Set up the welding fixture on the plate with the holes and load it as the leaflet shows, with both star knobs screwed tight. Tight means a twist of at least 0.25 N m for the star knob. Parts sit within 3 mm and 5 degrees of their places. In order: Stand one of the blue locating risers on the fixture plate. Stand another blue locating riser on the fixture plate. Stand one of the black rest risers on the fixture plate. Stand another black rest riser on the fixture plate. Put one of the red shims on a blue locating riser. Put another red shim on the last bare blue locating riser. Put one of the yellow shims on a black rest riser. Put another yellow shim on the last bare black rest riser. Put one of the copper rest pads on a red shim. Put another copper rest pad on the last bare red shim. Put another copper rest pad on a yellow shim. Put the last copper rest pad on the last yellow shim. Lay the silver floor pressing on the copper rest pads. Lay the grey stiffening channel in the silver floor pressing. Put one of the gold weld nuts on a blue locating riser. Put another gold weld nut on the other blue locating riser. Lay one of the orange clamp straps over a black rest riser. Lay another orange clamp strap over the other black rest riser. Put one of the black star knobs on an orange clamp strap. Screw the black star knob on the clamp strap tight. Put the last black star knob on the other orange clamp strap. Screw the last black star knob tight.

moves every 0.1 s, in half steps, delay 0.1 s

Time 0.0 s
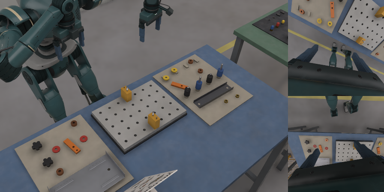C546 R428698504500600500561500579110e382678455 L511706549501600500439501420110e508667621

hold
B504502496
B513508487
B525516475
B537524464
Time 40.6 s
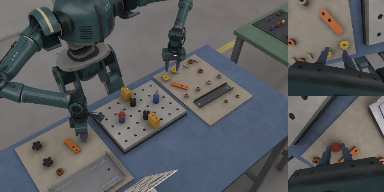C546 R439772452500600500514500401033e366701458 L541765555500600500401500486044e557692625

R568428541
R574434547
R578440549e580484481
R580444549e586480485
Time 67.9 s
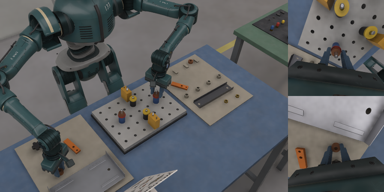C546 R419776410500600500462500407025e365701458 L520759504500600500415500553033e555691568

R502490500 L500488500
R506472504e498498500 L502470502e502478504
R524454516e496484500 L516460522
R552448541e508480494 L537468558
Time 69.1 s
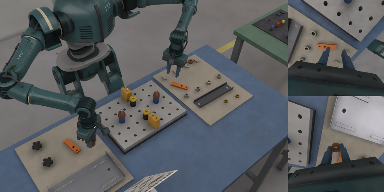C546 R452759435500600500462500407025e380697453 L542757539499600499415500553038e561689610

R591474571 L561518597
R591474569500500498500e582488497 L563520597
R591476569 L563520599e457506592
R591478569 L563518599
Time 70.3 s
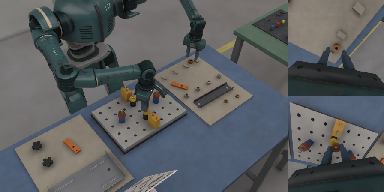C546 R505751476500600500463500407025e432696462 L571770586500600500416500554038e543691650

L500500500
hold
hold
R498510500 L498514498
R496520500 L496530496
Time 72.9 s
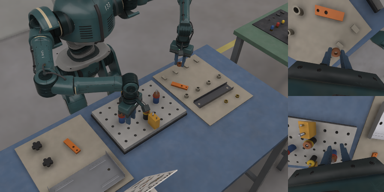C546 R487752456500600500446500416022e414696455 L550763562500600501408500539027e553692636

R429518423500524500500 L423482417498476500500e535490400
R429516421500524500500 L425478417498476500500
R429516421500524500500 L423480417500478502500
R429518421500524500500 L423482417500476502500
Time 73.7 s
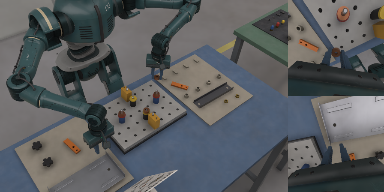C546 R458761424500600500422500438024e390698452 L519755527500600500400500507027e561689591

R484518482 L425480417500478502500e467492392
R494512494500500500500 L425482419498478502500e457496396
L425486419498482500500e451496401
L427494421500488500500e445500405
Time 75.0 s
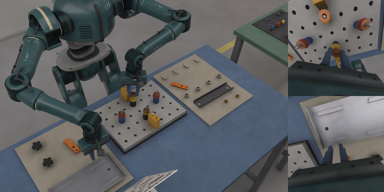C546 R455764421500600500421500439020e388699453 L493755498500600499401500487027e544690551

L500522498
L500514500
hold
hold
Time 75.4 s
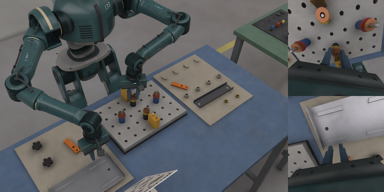C546 R455764421500600500421500439020e388699453 L493759498500600500401500487027e544692551

hold
L500502502500500500515
L500502502500500500511
hold
hold
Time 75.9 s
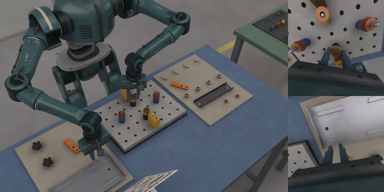C546 R455764421500600500421500439020e388699453 L493759498500600499401500487037e544692551

L500496498
L500484498
L502470494500498500494
L512456474500490500500
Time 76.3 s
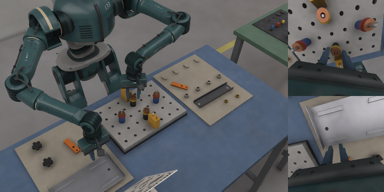C546 R455764421500600500421500439020e388699453 L493758498500600500401500487038e544692551

L523448448500480500492
L531454426502468500500
L535468416502460500496e468482468
L539476412502458500500e460484462
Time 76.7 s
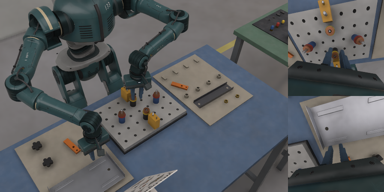C546 R455764421500600500421500439020e388699453 L497749488500600500404500473024e541688548

L539480412500458498500
L537486414500462498500
L533496422500468500500
L525506444500480500500
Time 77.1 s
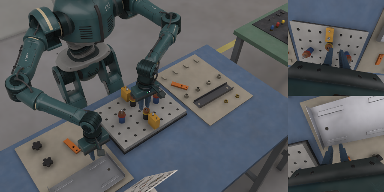C546 R455764421500600500421500439020e388700453 L506744468500600501417500444020e532686539

L514512468
L506510486
hold
hold
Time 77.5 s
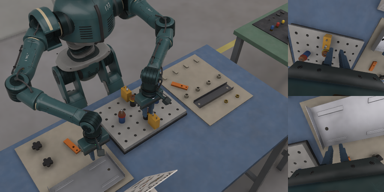C546 R455764421500600500421500439020e388700453 L509745462500600501421500439020e525688534

hold
B500498500
B501495500
B502490500
B504484500
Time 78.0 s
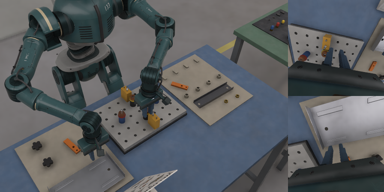C546 R455764421500600500421500439020e388700452 L509745462500600500421500439020e525688534

B506478500
B507473500
B508470499
B508467499
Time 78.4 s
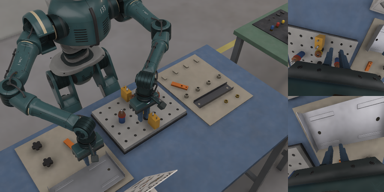C546 R451764415500600500421500439020e382700445 L504745456500600500421500439020e520688527

B509464500
B510462500
B510462500
B510462499
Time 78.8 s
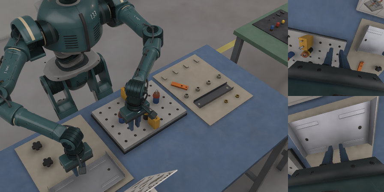C546 R440764402500600500421500439020e373700433 L494745443500600500421500439020e510688515

B509463499
B509465499
B508468500
B507472500
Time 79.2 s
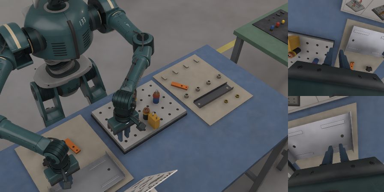C546 R431764390500600500421500439020e363700421 L485745431500600501420501440020e500688502

B506476500
B505480500
B504485500
B502491500
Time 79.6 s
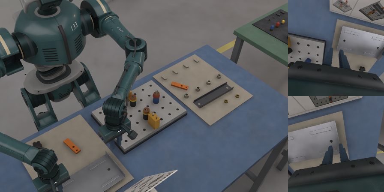C546 R423764380500600500421500439020e356700412 L477745421500600501420501440020e494688494

hold
hold
hold
hold
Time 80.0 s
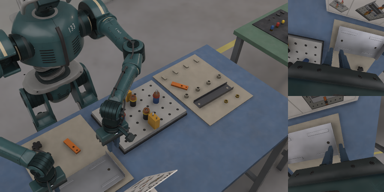C546 R422764378500600500421500439020e355700410 L475745419500600501420501440020e492688492

hold
hold
R500502500 L500502500
R502518496 L500518498
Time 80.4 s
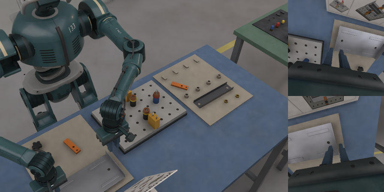C546 R422764379500600500421500439020e355700411 L475745420500600500420500440020e492688492

R502536492 L502538498
R502546494 L502566496
R500542498 L504586494498498500500
R500526500 L502596494
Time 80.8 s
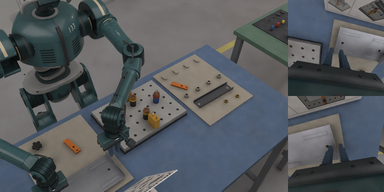C546 R422771378500600500421500439020e356702411 L476755419500600501420500440020e492692491

L502592496
L500570498
R498498500500500500480 L500546500500500500480
R500500500 L500522500
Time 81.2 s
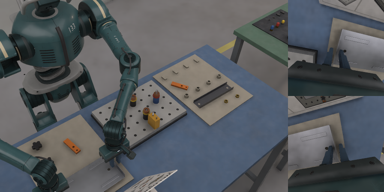C546 R422773378500600500421500439020e357704411 L476772418500600500421500439019e488703491

L500508500
hold
hold
hold
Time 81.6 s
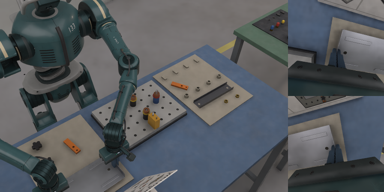C546 R422773378500600500421500439002e357704411 L476774418501600500421501439001e487704490

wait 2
R498498500 L500498500e504492500
R498482500 L502482502
R500460506 L502460508
R502436534 L504436534
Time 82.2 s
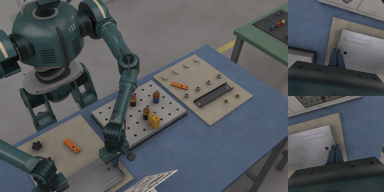C546 R422772378500600501421500439001e357704411 L476773418500600501421501439001e488703490

R503428566 L505426566
R505432590 L509430590e595450569
R505442600500500498500 L509440600
R503450604 L507446604
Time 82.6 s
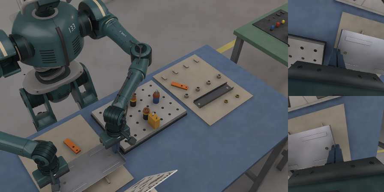C546 R423760389500600500421500439001e352698411 L477760430501600500421501439001e502695499

R505452604 L507448606
R505452606 L509448608
R505454606 L509450608500500502500e553468585
R505456604e514480496 L507454606e545472582
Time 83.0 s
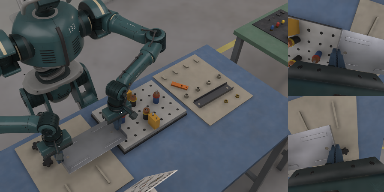C546 R424750411500600500420500440001e349696411 L478751451501600500421500439001e516688515

R503464598e520480496 L507462598e539476582
R501486572 L505484572
R500508542 L504504542
R498514516 L502510518
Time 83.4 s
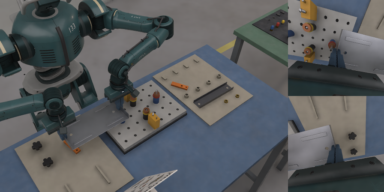C546 R425743429500600499420500440001e353692410 L478744469500600500421500439001e523684530

hold
hold
hold
B500501500
B500505500
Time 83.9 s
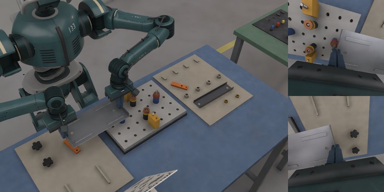C546 R425745432500600500420500440001e353693410 L479746473500600500421500439001e524685531

B500510500
B500515500
B501520500
B501524500
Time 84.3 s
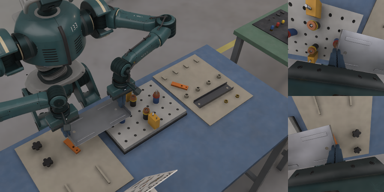C546 R428745434500600500420500440001e356693412 L481746475500600500421500439001e527685533

B501528499
B500531499
B501535500
B501537500
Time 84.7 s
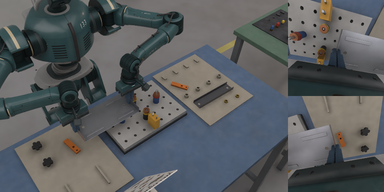C546 R437745441500600500420500440001e365693419 L490746481500600500421501439001e536685540

B501538500
B501538499
B501539499
B501538499
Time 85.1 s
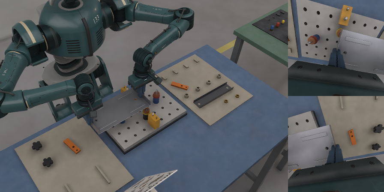C546 R449745450500600500420500440001e378693428 L503746491500600500421500439001e548685549

B500537500
B501534500
B501532500
B501528500
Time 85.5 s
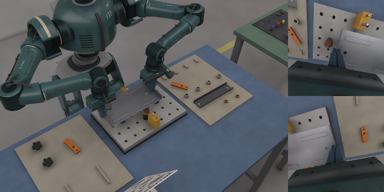C546 R460745458500600500420500440001e390693437 L514746499500600500421500439001e561685558

B500524500
B500520500
B500515500
B500510500
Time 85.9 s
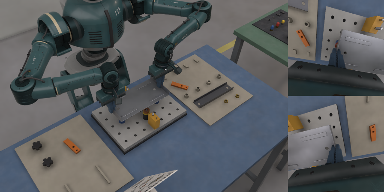C546 R470745466500600500420500440001e398693444 L524746506500600500421500439001e569685564

B500505500
hold
hold
hold
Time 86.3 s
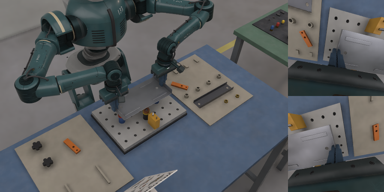C546 R472745467500600500420500440001e401693445 L526746508500600500421500439001e571685566

hold
R502508502 L500508504500500500500
R502516502 L500516506500498500500
R502522502500498500500 L500522504
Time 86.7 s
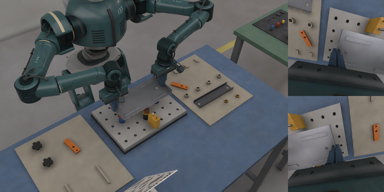C546 R472745467500600500420500440001e401694445 L526746508500600500421500439001e571685566

R502522500 L502522502
R502524500 L500524502
R500524500 L500524502
R500522500 L500522500
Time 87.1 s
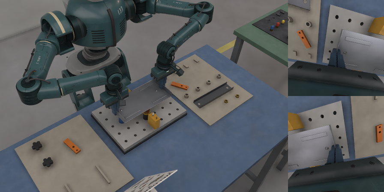C546 R473751467500600500421500439001e401696445 L526752508500600501421501439001e572688566

R500518500 L500518500
R500510500 L500510500
hold
hold
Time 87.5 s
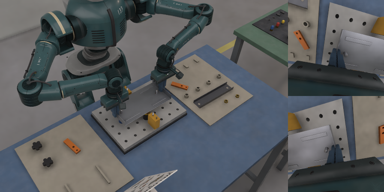C546 R473755467500600500421500439001e401698446 L526756508500600501421501439001e571690566

R500500500500500500515 L500502500498500500514
R500500500500500500513 L500502500498500500513
hold
hold
